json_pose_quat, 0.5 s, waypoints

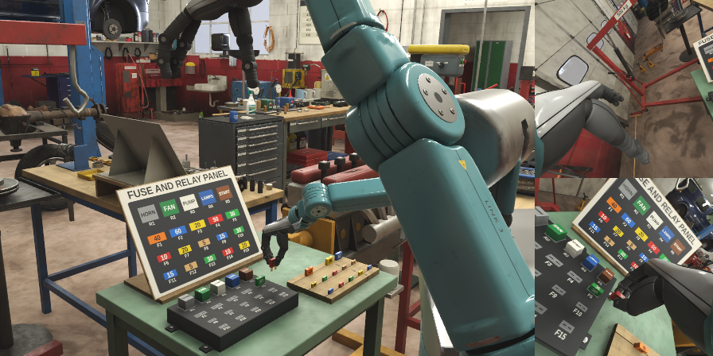R 457 -560 102, 6 -3 -100, 86 -50 7, 4, tips 15 38 124, 24 56 125, 7 57 125. L 454 -19 608, 10 0 -100, -100 0 -10, 96, tips 15 12 123, 21 -106 124, 4 -106 125. Base. Camera 245 642 639, 19 -95 -25, -98 -19 2
{"right": {"position": [0.457, -0.560, 0.102], "rotation": [0.031, 0.865, 0.501, 0.019], "gripper": 0.004, "thumb": [0.015, 0.038, 0.124], "index": [0.024, 0.056, 0.125], "middle": [0.007, 0.057, 0.125]}, "left": {"position": [0.454, -0.019, 0.608], "rotation": [0.036, -0.707, 0.706, -0.033], "gripper": 0.096, "thumb": [0.015, 0.012, 0.123], "index": [0.021, -0.106, 0.124], "middle": [0.004, -0.106, 0.125]}, "base": [0.000, 0.000, 0.000]}

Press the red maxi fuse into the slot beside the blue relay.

{"right": {"position": [0.514, -0.490, 0.083], "gripper": 0.000, "thumb": [0.017, 0.052, 0.119], "index": [0.023, 0.050, 0.123], "middle": [0.006, 0.050, 0.123]}}
